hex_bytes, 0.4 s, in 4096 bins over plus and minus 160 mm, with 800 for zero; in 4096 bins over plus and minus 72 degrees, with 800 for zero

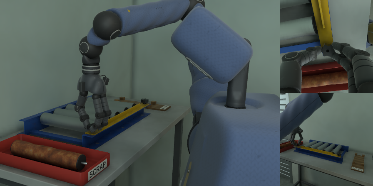R -156 333 1007, 0 100 0, 80 0 -60, 23, tips 0 -23 176, 15 22 177, -15 21 177. Base. Camera 416, 1 21 98, 100 -3 0

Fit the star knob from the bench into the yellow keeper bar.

8218048037FE7FDC84F32800800800800800800800800800800800800
